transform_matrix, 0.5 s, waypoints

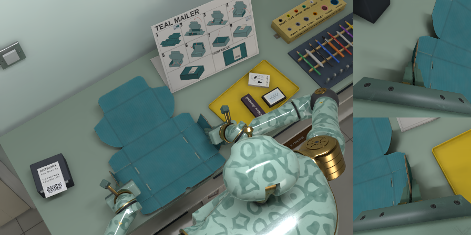R 435 -175 43, 63 13 -77, -1 -98 -17, 2. L 438 216 48, 63 -15 -76, -1 -98 18, 2. Base. Camera -100 333 1570, 38 -26 -89, -57 -82 -1
right matrix: 0.777 -0.009 0.629 0.435 -0.117 -0.985 0.130 -0.175 0.618 -0.175 -0.767 0.043; gripper: 0.002
left matrix: 0.779 -0.009 0.628 0.438 0.108 -0.983 -0.148 0.216 0.618 0.183 -0.764 0.048; gripper: 0.002
base: 0.000 0.000 0.000

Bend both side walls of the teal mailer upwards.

right matrix: 0.797 -0.021 0.604 0.436 -0.108 -0.988 0.109 -0.183 0.594 -0.152 -0.790 0.053; gripper: 0.041
left matrix: 0.776 -0.007 0.630 0.438 0.106 -0.984 -0.142 0.216 0.621 0.177 -0.763 0.045; gripper: 0.000
base: 0.000 -0.001 0.000
